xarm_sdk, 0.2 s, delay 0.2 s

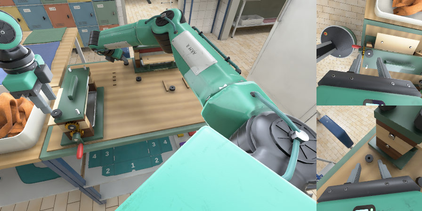R 824 -448 63, 23 -59 -77, -94 -35 0, 48. L 554 -41 210, 1 0 -100, 86 -51 1, 44. Base. Head -44 47. Camera 115 -57 534, 49 -47 -74, -69 -72 0
right.set_servo_cartesian([823.8, -447.7, 62.8, -179.8, -39.5, -69.4])
right.set_gripper_position(374)
left.set_servo_cartesian([554.1, -41.3, 210.3, 179.5, -0.4, 59.0])
left.set_gripper_position(338)
base.move(0.0, 0.0, 0.0)
head.move(-43.6, 47.2)

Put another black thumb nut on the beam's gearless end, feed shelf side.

right.set_servo_cartesian([825.4, -451.6, 57.4, -179.8, -39.5, -69.4])
left.set_servo_cartesian([554.5, -40.2, 210.4, 179.5, -0.4, 59.0])
